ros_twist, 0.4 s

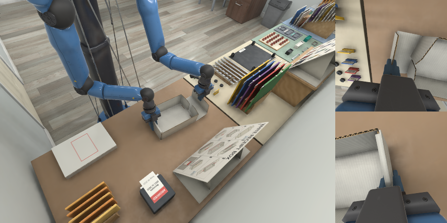R 405 -91 23, 31 -11 -95, -35 -94 0, 14. L 520 221 91, 3 9 -99, -35 -93 -10, 2. Base. Camera 735 -501 914, -31 50 -81, 80 60 7

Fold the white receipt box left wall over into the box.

right_twist: {linear: {x: 0.000, y: 0.000, z: 0.000}, angular: {x: 0.00, y: 0.00, z: 0.00}}
right_gripper: {position: 0.010}
left_twist: {linear: {x: -0.041, y: -0.102, z: 0.098}, angular: {x: 0.54, y: -0.21, z: 0.01}}
left_gripper: {position: 0.000}
cmd_vel: {linear: {x: 0.000, y: 0.000}, angular: {z: 0.000}}
